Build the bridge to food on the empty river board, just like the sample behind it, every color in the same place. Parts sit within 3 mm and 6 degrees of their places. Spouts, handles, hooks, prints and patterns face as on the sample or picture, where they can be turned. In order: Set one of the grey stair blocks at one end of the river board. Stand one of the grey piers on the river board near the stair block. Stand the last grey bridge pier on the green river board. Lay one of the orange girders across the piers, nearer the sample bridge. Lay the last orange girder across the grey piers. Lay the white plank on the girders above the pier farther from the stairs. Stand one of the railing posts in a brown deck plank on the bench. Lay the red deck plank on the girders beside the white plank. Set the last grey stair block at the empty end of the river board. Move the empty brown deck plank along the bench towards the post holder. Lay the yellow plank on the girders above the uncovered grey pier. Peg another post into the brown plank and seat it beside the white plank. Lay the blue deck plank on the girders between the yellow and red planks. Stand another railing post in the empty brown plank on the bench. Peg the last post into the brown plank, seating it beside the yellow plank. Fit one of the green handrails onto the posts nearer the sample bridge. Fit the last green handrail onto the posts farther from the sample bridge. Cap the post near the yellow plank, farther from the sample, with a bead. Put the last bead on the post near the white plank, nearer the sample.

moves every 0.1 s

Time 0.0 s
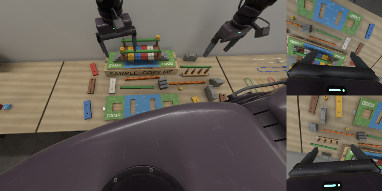C566 R589590346500600500405500469110e606502274 L475579333500600500405500469110e444485258 E482565

R499499498 L499499498
R499496498 L499496498
R499489499e499491503 L499490499e502492502
R500482499e500483503 L499483499e501484503
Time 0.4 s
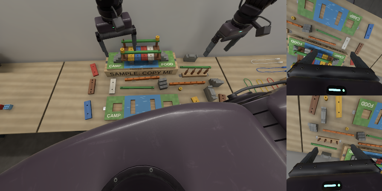C566 R589589346500600500405500469110e606503274 L475578333500600500405500469110e445486257 E482565

R500482498e500481503 L499482498e501482504
R499487498e500486503 L499487498e501488503
hold
R499498499 L500499499
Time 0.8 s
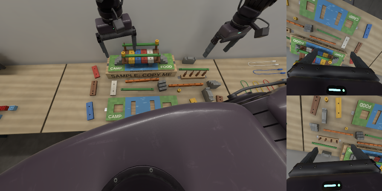C566 R589590346500600500405500469110e606502274 L475579333500600500405500469110e445485258 E482565

hold
hold
hold
B500499500
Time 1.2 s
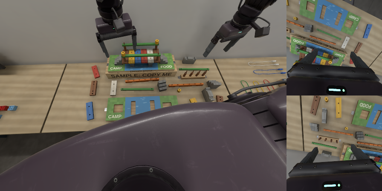C566 R589589346500600500405500469110e606502274 L475579333500600500405500469110e445485258 E482565

L499499498 B500493500
B499482500
B499471501
B499462501
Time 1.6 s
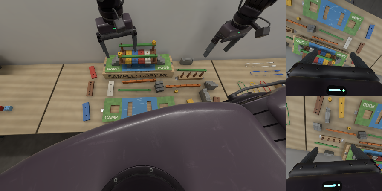C566 R590589346500600500405500469110e608502275 L476579333500600500405500469110e447485258 E482565

B499456501
B498453501
B498455501
B499459501
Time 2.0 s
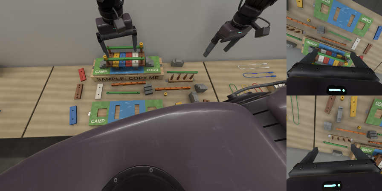C566 R589590346499600499405499469110e602502273 L475579333499600499405499469110e441485257 E482565

B499466501
B499476501
B500487500
hold
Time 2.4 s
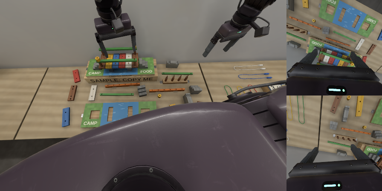C566 R588590346500600500405499469110e604502273 L474578333500600500405499469110e442485257 E482565

hold
hold
hold
hold
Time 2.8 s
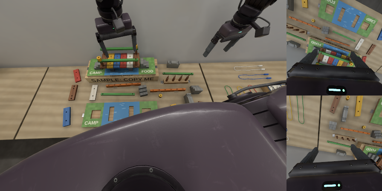C566 R589589346500600500405500469110e606502274 L475578333500600500405500469110e445485258 E482565

hold
hold
hold
hold
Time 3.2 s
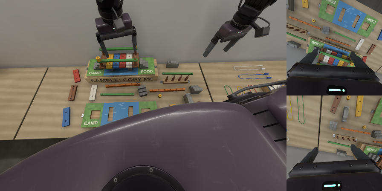C566 R589589346500600500405500469110e605502274 L475579333500600500405500469110e444485258 E482565

L499499498 E507497
E529489
E559479
E583471
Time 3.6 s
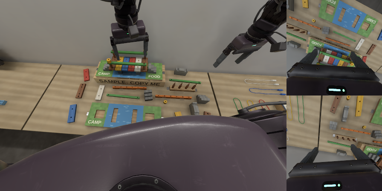C563 R605590330500600500401500484110e611503256 L491580335500600500401500483110e449486265 E491562

E588469
E570475
hold
hold
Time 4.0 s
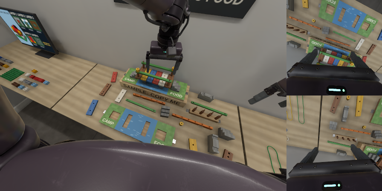C557 R629592295500600500401500512110e614505223 L520582332500600500401500512110e461488276 E507556

hold
hold
hold
R499499499
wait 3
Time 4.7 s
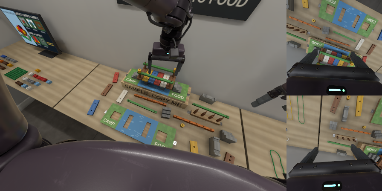C557 R630593294500600500401500513110e613505222 L521582331500600500401500513110e461488276 E508556

R499499499501499501500
R500499499502498502500
R500499499503498502500
R500498499504497502500e506509493
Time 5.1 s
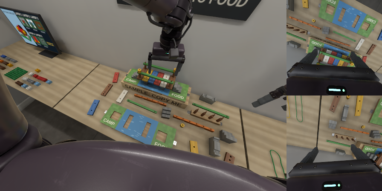C557 R630592294497600503401497510110e614506220 L521582331500600500401500513110e461488276 E508556

R500498500505496503500
R499499500506495503500e507513491
R499500501507494504500
R498500503507493504500e509516490
